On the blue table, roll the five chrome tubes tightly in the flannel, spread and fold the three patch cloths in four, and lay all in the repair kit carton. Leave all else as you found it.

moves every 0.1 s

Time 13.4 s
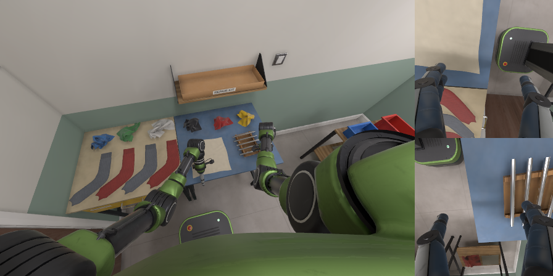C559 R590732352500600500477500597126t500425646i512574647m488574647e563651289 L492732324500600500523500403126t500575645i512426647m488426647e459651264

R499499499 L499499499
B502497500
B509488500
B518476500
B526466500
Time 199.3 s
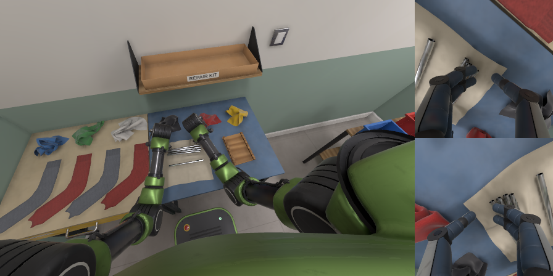C558 R490695369500600495472496404027t500478645i512523646m488523646e534651284 L439695356500600499434501575026t500522645i512479647m488479647e447653258

R502500502501505500500t500504499i500497499m500497499 L498500503500494500500
R503501502501506500500t500509497i500493498m500493498 L498501502500494500500
R503501502501506500500t500501500i500499500m500499500 L497501503500494500500
R503501502501506500500t500504499i500496499m500496499 L497500503500494500500
R502500502500505500500t500494503i500503502m500503502 L497500503500494500500
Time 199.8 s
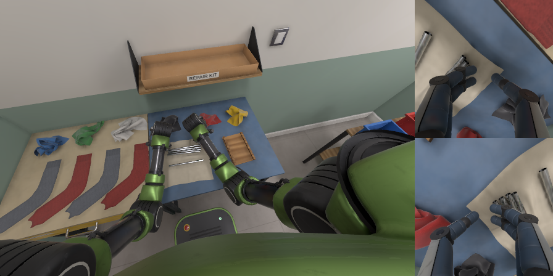C558 R491695370500600497464497407018t500483644i512518645m488518645e533650285 L438696358501600499427501568025t500522646i512479647m488479647e447652260

R502500503500505500500i500502501m500502501 L497500502500494500500
R503500503501505500500 L498501502500494499500
R503501502501506500500t500498500 L498500503500494499500
R503501502501506500500 L498500503500494500500
R503501502500506500500 L497500503500494500500
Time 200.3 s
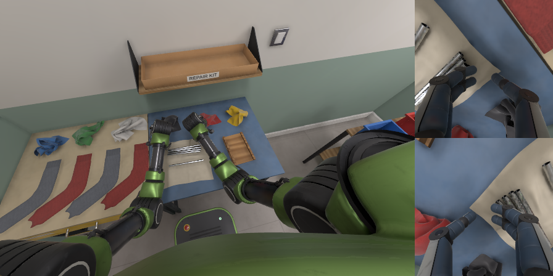C558 R492696371499600497456497410025t500478645i512521646m488521646e533650286 L437696359501600499421502561025t500522646i512479647m488479647e446651263

R503501502500505500500 L497500503500494500500
R503501502501505500500 L497501502500494500500
R503500502501505500500 L498501502500494500500
R502500502501505500500 L498500502500495500500
R502500501500504500500 L498499502500496500500
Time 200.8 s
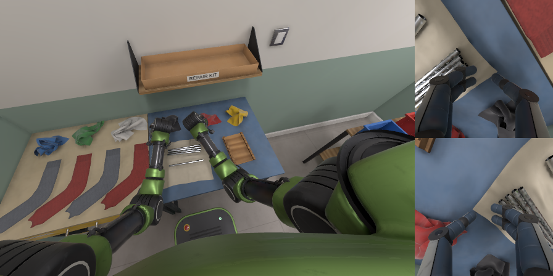C558 R493696373499600498450498414026t500478645i512521646m488521646e532649287 L436696360502600499416502554025t500522646i512479647m488479647e446650265

R501500501500503500500 L498500501500497500500
R501500500 L499500500500498500500
hold
hold
R500500499 L501500499
R500502499 L501502499
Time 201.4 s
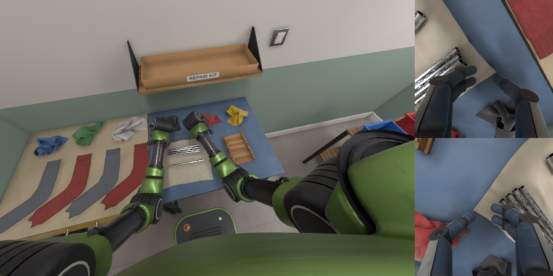C558 R493697373499600498448498415026t500478645i512521646m488521646e532649287 L435697361502600499415502552025t500522646i512479647m488479647e446650266

R500504499 L501504499
R501506499 L500506499
R501507499 L500507499
R501507499 L500508499
R500507499 L500507499
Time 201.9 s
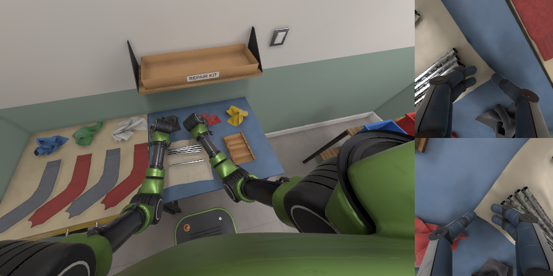C558 R493700373499600498448498415026t500478645i512521646m488521646e532649287 L435700361502600499415502552025t500522646i512479647m488479647e446650266

R500507500 L500507499
R500506500 L500505499
R500504500 L500504499
hold
hold
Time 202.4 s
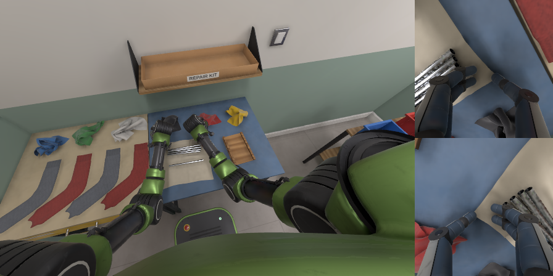C558 R493702373499600498448498415025t500478645i512521646m488521646e532649287 L435702361502600499415502552025t500522646i512479647m488479647e446650266

hold
R500500498t500504500i500496500m500496500 L502500499t500496500i500504500m500505500
R499501497 L503501498t500495500i500505500
R499501496t500504500i500496500m500496500 L503501498t500495500m500506500
R499501496t500504500i500495500m500495500 L503500497t500495500i500505500m500506500
R499500496t500504500 L503500497t500495500i500505500m500506500
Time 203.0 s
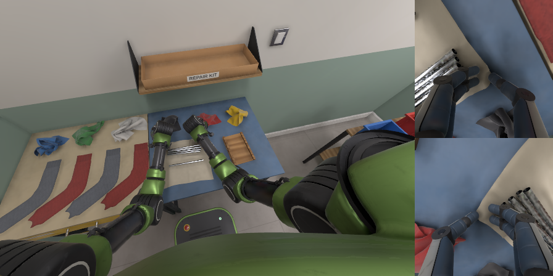C558 R493702372499600498448498415015t500483645i512515646m488516646e532650287 L436702360502600499415502552013t500516645i512485647m488486647e447650265

R498500496t500504500i500495500m500496500 L504500497t500495500i500505500m500506500
R498500495t500504500i500495500m500495500 Lt500495500i500505500m500506500
Rt500504500i500495500 L503500498t500495500i500505500m500506500
R499500496t500504500i500495500m500495500 L503500497t500495500i500505500m500506500
R498500496t500504500i500495500m500495500 L503500497t500495500i500505500m500506499
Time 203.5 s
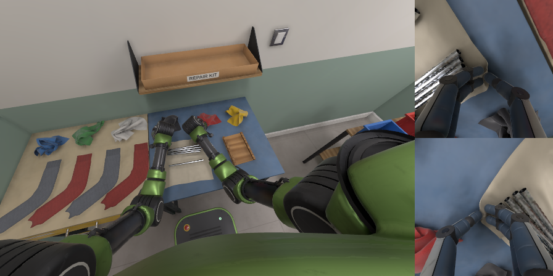C558 R492702371499600498448498415004t500489645i512509647m488510646e532650286 L437702360502600499415502552000t500509645i512491647m488493647e447651265

Rt500504500i500495500m500495500 Lt500495500i500505500m500506499
Rt500504501i500495500m500495500 Lt500495500i500505500m500506500
Rt500504501i500495500m500495500 Lt500499499i500506499
Rt500504500i500495500m500495500 Lt500495498i500504498m500505498
Rt500502499i500498499m500498499 Lt500488495i500509496m500510495
Rt500509496i500492497m500492497 Lt500481492i500512494m500514493
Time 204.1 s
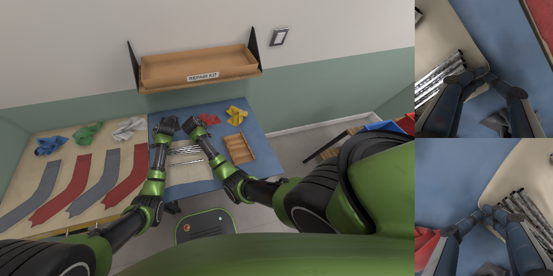C558 R491702371499600498448498415000t500492646i512505648m488505647e532650286 L438702360502600499415502552000t500507646i512495647m488496648e447651265

Rt500515493i500488494m500488494 Lt500480490i500514493m500515492
Rt500519491i500485493m500485493
Rt500518491
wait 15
R501500499 L500499499
R501498499501500500500 L500498499
R501496499 L500495499500500501500
R501493499502500499500 L500493498
R501491498502500500500 L500491497502500502500
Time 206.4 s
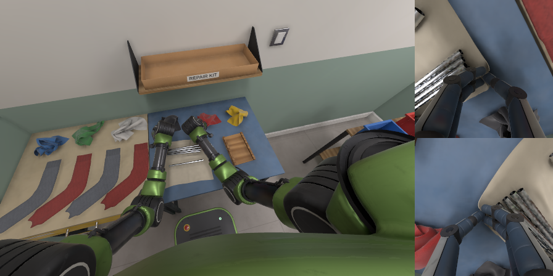C558 R492701370499600499448499415000t500493646i512504647m488504647e533650285 L438701359501600499415502552000t500507646i512496647m488495648e447651264

R501490497503500500500 L500491496503500502500
R502490496505500501500 L501491495505500502500
R503491494506500501500 L501491494506500502500
R503493493506500501500 L501492493506500501500
R503494493505500501500 L501493492505500501500
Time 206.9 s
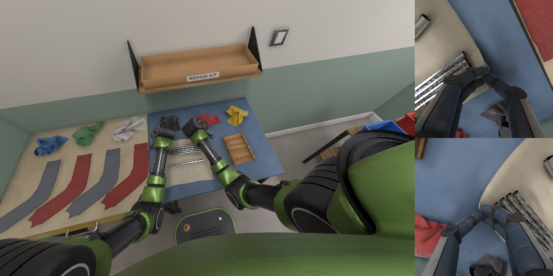C558 R493697369498600507448505415000t500493646i512504647m488504647e535652281 L438697357498600507415495552000t500507646i512496647m488495648e447652259

R502495494504500501500 L501495494504500501500
R502497496503500501500 L501497495503500501500
hold
hold
hold
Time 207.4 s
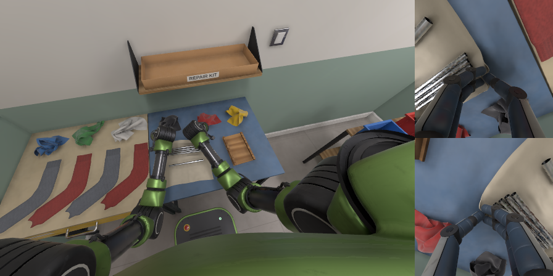C558 R493696368497599510448507415000t500493646i512504647m488504647e536653278 L438696356498599510415493552000t500507646i512496647m488495648e447653256

hold
R500499498
hold
L500499499
hold
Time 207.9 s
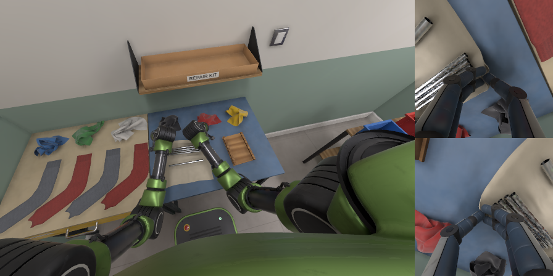C558 R493696367497599510448507415000t500493646i512504647m488504647e537653278 L438696356498599510415493552000t500507646i512496647m488495648e447653256

hold
hold
hold
hold
hold
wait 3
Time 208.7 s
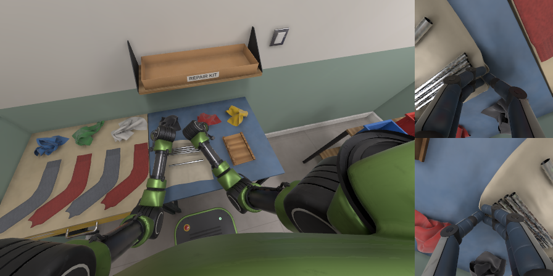C558 R493696367497599510448507415000t500493646i512504647m488504647e537653278 L438696356498599510415493552000t500507646i512496647m488495648e447653256

hold
hold
hold
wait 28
R501499498502500500500 L500499498501500500500
R501498496503500500500 L501498496503500501500
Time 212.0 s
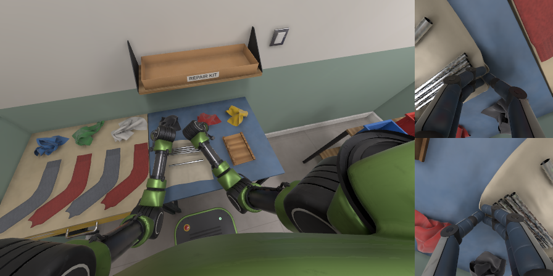C558 R493696367497599510448507415000t500493646i512504647m488504647e537653278 L438696356498599510415493552000t500507646i512496647m488495648e447653256

R502498494505500501500 L501498493505500501500
R502497492507500502500 L502497491507500502500
R503498490508500502500 L502498490509500502500
R503498489509500502500 L502498489509500503500
R504499489510500502500 L502499489510500502500
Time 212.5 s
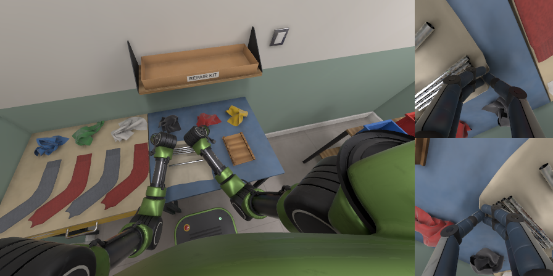C558 R494695365495598519448514416000t500494646i512504647m488504647e541655271 L438696353495598519415486551000t500507646i512496647m488495648e447655247

R503500489510500503500 L502499489510500502500
R504501489510500503500 L502500488510500502500
R503501489510500502500 L503501488510500503500
R503502489510500502500 L503502489510500503500
R503502489509500502500 L503503489509500502500
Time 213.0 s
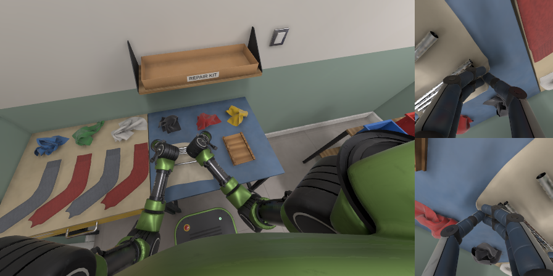C558 R495696361492593535447525419000t500494646i512504647m488504647e547656263 L439696349491593535416475548000t500507646i512496647m488495648e446657236

R503503490509500502500 L502503490509500502500
R503503490508500502500 L502503490508500502500
R502502492506500502500 L501502492506500502500
R502502494504500502500 L501501494505500501500
R501501497503500501500
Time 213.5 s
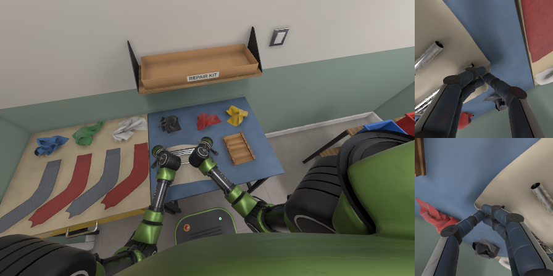C558 R496697357489589545446532422000t500494646i512504647m488504647e553657257 L440697345489589544417467544000t500507646i512496647m488495648e444657228

hold
hold
hold
hold
R501499499
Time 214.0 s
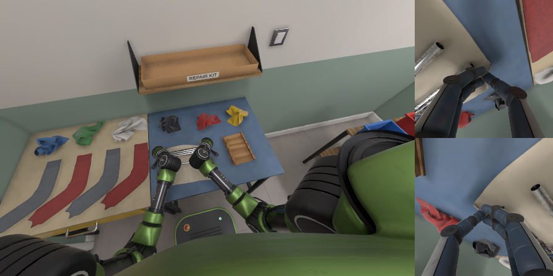C558 R496697357489588546446533423000t500494646i512504647m488504647e553657256 L440697345489588545417467544000t500507646i512496647m488495648e444657227

hold
hold
hold
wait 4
R501500498502500500500 L500500498502500501500
R501500498504500501500 L500500497504500501500
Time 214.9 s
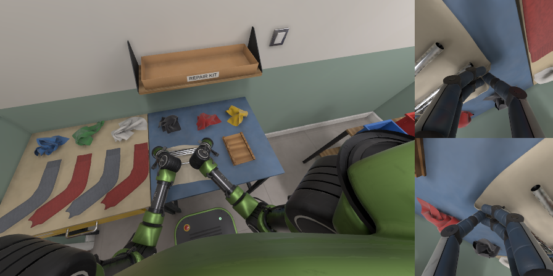C558 R496697357489588547446534423000t500494645i512504647m488500646e553657256 L440697345489588546417466544000t500507646i512496647m488496648e444657227

R503501497506500501500 L499501496506500502500
R503501496508500502500 L499501495509500502500
R504501495510500503500 L499501494510500502500
R504501495511500503500 L499501494511500502500
R504502496511500503500 L498501494510500503500
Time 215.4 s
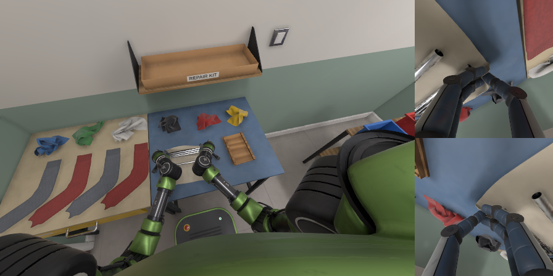C558 R498698356486580558444542428000t500495645i512504647m488500646e558656252 L439697343486581558418458539000t500507646i512496647m488496648e443656221

R504502496510500502500 L498502495509500503500
R503502497507500502500 L499502496508500502500
R502501497505500501500 L499501497506500501500
hold
hold
